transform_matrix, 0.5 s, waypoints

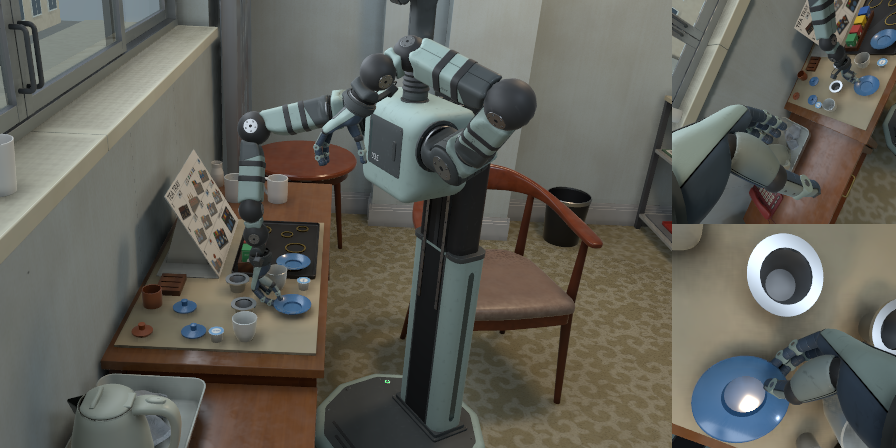R 317 -212 651, -53 51 -67, 48 -47 -74, 10, tips 12 28 105, 20 51 105, 5 51 105, -8 34 55. L 333 158 1200, -12 13 -98, -64 75 18, 70, tips 13 2 105, 17 -81 105, 3 -81 105, -11 -81 102. Base. Camera 1013 1326 1678, -45 -79 -42, -88 48 4
right matrix: 0.697 0.479 -0.534 0.317 0.717 -0.471 0.514 -0.212 -0.006 -0.741 -0.672 0.651; gripper: 0.010; thumb: 0.012 0.028 0.105; index: 0.020 0.051 0.105; middle: 0.005 0.051 0.105; ring: -0.008 0.034 0.055
left matrix: -0.762 -0.637 -0.117 0.333 -0.648 0.751 0.130 0.158 0.005 0.175 -0.985 1.200; gripper: 0.070; thumb: 0.013 0.002 0.105; index: 0.017 -0.081 0.105; middle: 0.003 -0.081 0.105; ring: -0.011 -0.081 0.102
base: 0.000 0.000 0.000

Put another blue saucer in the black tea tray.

right matrix: 0.698 0.480 -0.532 0.318 0.716 -0.471 0.515 -0.212 -0.004 -0.741 -0.672 0.652; gripper: 0.000; thumb: 0.013 0.038 0.103; index: 0.020 0.042 0.106; middle: 0.005 0.043 0.105; ring: -0.008 0.034 0.054
left matrix: -0.762 -0.637 -0.117 0.333 -0.647 0.751 0.130 0.158 0.005 0.175 -0.985 1.200; gripper: 0.071; thumb: 0.012 0.003 0.105; middle: 0.004 -0.081 0.105; ring: -0.010 -0.081 0.102
